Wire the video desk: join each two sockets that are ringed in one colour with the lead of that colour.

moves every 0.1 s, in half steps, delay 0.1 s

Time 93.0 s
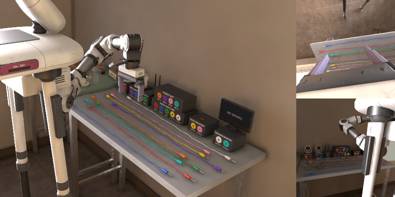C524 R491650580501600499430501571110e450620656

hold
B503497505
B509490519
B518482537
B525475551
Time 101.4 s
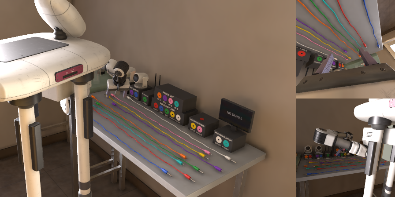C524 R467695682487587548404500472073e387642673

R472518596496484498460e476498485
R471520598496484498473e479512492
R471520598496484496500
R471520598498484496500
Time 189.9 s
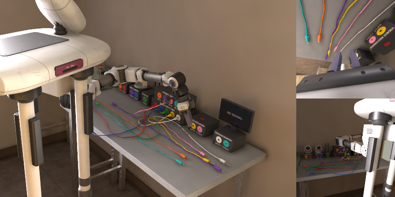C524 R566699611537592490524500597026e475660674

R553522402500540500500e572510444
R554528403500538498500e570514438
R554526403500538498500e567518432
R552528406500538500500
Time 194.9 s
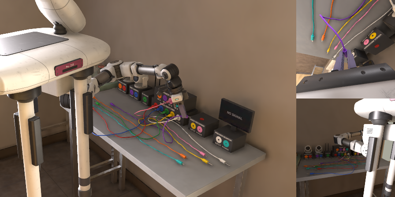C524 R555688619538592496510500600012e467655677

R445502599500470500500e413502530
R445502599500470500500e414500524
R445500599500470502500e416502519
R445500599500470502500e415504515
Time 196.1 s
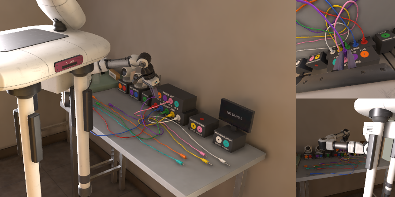C524 R523694684532592521442501582012e417662686

R532538539502484500500
R529522525
R522510516500496500500
R513502511
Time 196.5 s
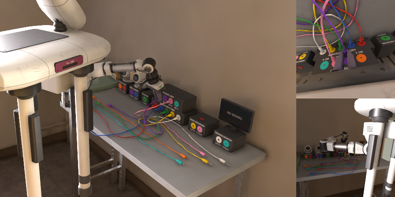C524 R528700690530592524437500577012e422664687

R507500505500500500500
hold
hold
hold
hold
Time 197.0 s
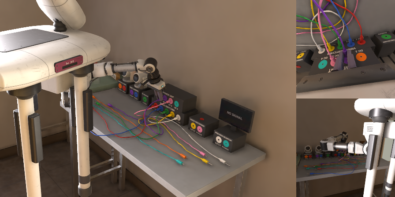C524 R530700691530592524436500577012e424664687

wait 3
R502500502
R504500504
R507498505
R509498507
R509500509
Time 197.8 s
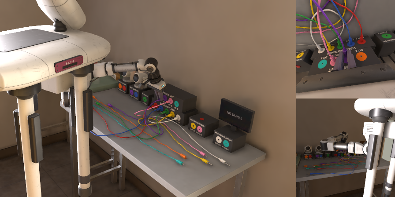C524 R531700692530592524436500577012e424664687

R509500509
R509500507
R511500509
R513500511
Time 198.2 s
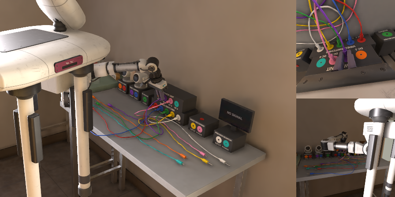C524 R532700693529593524436500577012e426664687

R513500511
R515502512
R518502514
R518502516
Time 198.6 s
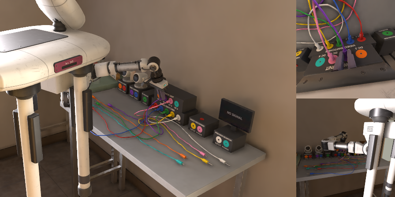C524 R533700694528593523436500577012e428664687

R516502514
R513502513
R509502509
R507500505
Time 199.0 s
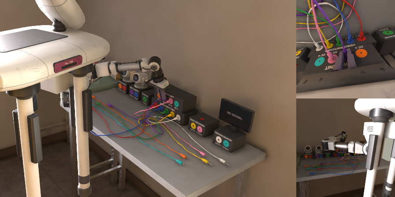C524 R534700695527594522436500577012e429664687

R502500502
R502500502
R502500502
hold
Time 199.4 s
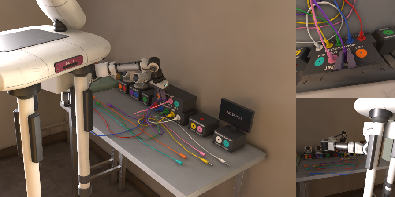C524 R534700695529593524436500577012e428664687

hold
R500500500502500498514
hold
hold
hold
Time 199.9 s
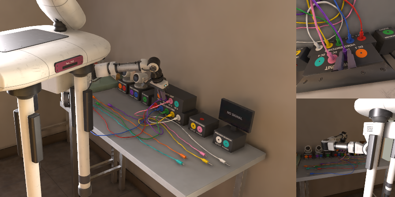C524 R534700695529593524436500577012e428664687

hold
hold
hold
hold
R493482493
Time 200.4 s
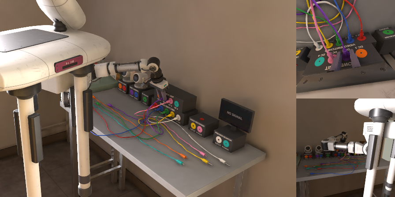C524 R534700695530592524436500577026e427664687

R488464483500502500500e492476501
R482452462500512500500e484472502
R481450440500522500500
R486462413500534500500
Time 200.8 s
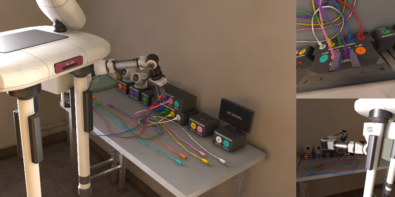C524 R531692689531592523441500581026e424660687

R496480394500542502500
R510500386498548502500e518502500
R523516385498548500500e532508500
R532526386500548500500e546516499
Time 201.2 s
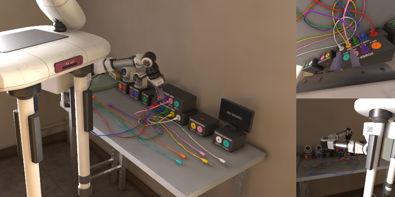C524 R531688669536592514465500594026e426660687

R534530390500548500500e556520498
R534528392498546500500e560516495
R534532390498546500500e565520491
R534526392500546500500e571514488
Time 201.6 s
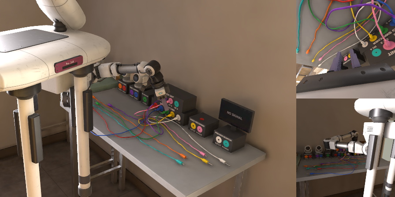C524 R538695645538592500500500600026e437664686

R534530390500546500500e575516484
R532532392500546500500e576518479
R534528392498546500500e578514473
R532532392498546500500e579518469
